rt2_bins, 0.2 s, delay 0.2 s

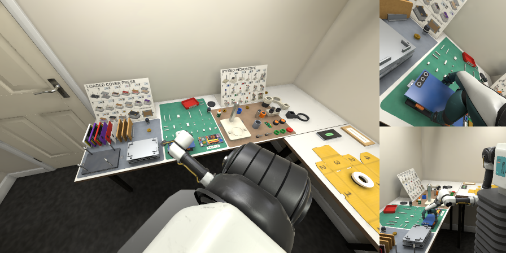R 392 -346 822, -1 -3 -100, 83 -55 1, 74, tips 15 4 125, 24 92 126, 7 92 125, -10 40 60, -21 40 55. Base. Head -47 49. Camera 48 -61 1504, 45 -48 -76, -73 -69 1

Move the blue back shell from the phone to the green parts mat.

0 128 128 131 129 127 128 99 128 128 128 128 128 128 128 128 128 128 128 128 128 129 127 128 128 128 128 128
